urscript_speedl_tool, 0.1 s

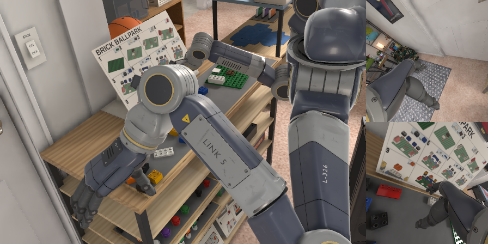R -64 676 1085, 0 100 0, -61 0 79, 89, tips 15 -5 124, 24 99 125, 6 99 125, -10 40 66, -22 39 59. L -154 459 394, 0 100 0, 95 0 31, 96, tips 15 12 123, 21 -106 124, 4 -106 125, -13 -107 122, -28 -104 102. Base. Camera 755, -5 60 80, 100 9 0

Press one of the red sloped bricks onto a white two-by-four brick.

speedl(in_tool([0.238, -0.048, 0.001, -0.03, -0.06, -0.73]), a=5) # right
rq_move(18) # right
set_thumb([0.000, 0.000, 0.000]) # right
set_index([0.000, 0.000, 0.000]) # right
set_middle([0.000, 0.000, 0.000]) # right
set_ring([0.000, 0.000, 0.000]) # right
set_little([0.000, 0.000, 0.000]) # right
speedl(in_tool([0.000, 0.000, 0.000, 0.00, 0.00, 0.00]), a=5) # left
rq_move(0) # left
set_thumb([0.000, 0.000, 0.000]) # left
set_index([0.000, 0.000, 0.000]) # left
set_middle([0.000, 0.000, 0.000]) # left
set_ring([0.000, 0.000, 0.000]) # left
set_little([0.000, 0.000, 0.000]) # left
set_base([0.000, 0.000, 0.00])
